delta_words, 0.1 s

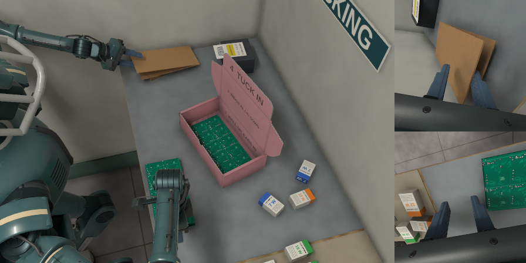R -61 987 418, 4 99 -15, -24 15 96, 35. L -235 1000 1097, 79 54 30, -50 84 -19, 35. Base. Camera 1821, -1 80 61, 100 1 0

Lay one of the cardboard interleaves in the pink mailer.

R right 0 L right 7 up 31 away 3 tipaway 1 tipright 3 B500500500
